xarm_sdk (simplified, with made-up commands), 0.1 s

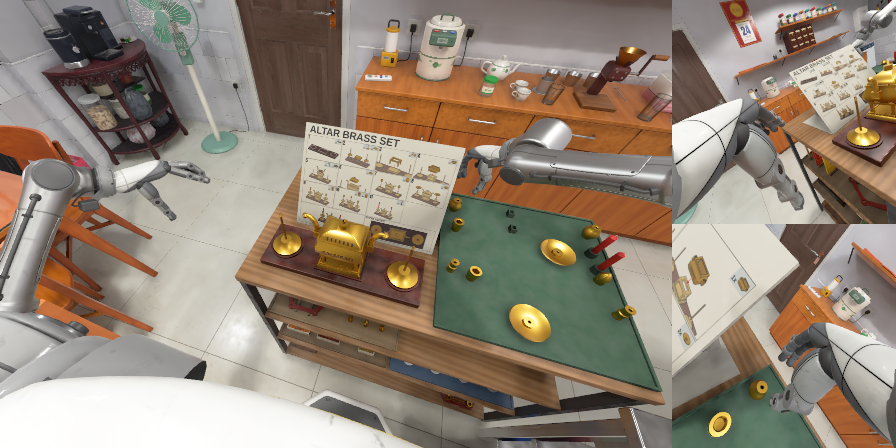R 801 -169 132, 1 1 -100, 87 50 2, 54, tips 13 16 134, 26 86 135, 7 86 135, -10 44 72. L 466 524 177, 25 -38 -89, -88 30 -38, 104, tips 9 10 133, 25 -112 135, 6 -113 135, -11 -113 131. Base. Camera 128 25 652, 60 19 -78, 30 -95 0
right.set_servo_cartesian([800.7, -168.9, 131.6, 178.9, -0.1, 120.1])
right.set_gripper_position(440)
right.move_thumb(12.9, 15.9, 133.9)
right.move_index(25.6, 85.6, 135.5)
right.move_middle(7.2, 86.1, 135.2)
right.move_ring(-10.5, 43.6, 71.6)
left.set_servo_cartesian([466.3, 523.9, 177.1, -157.1, -14.9, -115.1])
left.set_gripper_position(850)
left.move_thumb(8.8, 10.0, 133.1)
left.move_index(24.9, -112.4, 134.9)
left.move_middle(6.5, -112.6, 135.3)
left.move_ring(-11.3, -113.2, 131.3)
base.move(0.0, 0.0, 0.0)

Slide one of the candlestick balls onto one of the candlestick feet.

right.set_servo_cartesian([801.0, -168.7, 126.7, 178.9, -0.1, 120.1])
right.set_gripper_position(441)
right.move_thumb(12.5, 15.9, 133.9)
right.move_index(25.6, 85.8, 135.5)
right.move_ring(-10.4, 43.5, 71.1)
left.set_servo_cartesian([466.3, 523.8, 177.2, -157.2, -14.9, -115.1])
